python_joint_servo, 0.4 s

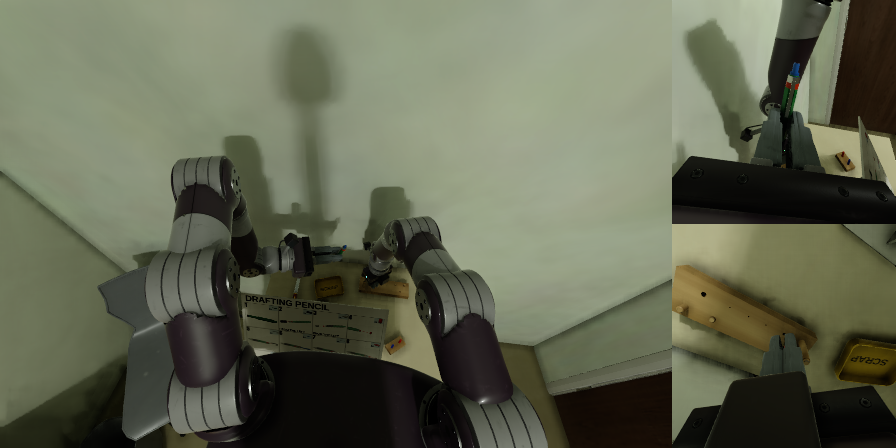R joints -15 73 21 65 2 20 154, 489 -72 72, 1 1 -100, -63 78 0, 4. L joints 15 39 29 115 -83 -78 161, 414 59 363, 35 -91 -21, -92 -29 -26, 12. Torso joints 871. Base. Camera 20 10 982, 63 8 -78, 13 -99 0
right.servo_j([-0.262, 1.268, 0.373, 1.129, 0.028, 0.351, 2.696])
right.gripper.move(0.004)
left.servo_j([0.262, 0.685, 0.504, 2.000, -1.456, -1.361, 2.818])
left.gripper.move(0.012)
torso.move(0.871)
base.move(0.000, 0.000, 0.000)

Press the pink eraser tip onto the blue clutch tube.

right.servo_j([-0.291, 0.879, 0.431, 1.422, 0.003, 0.349, 2.564])
right.gripper.move(0.005)
left.servo_j([0.262, 0.684, 0.504, 2.001, -1.455, -1.360, 2.818])
left.gripper.move(0.000)
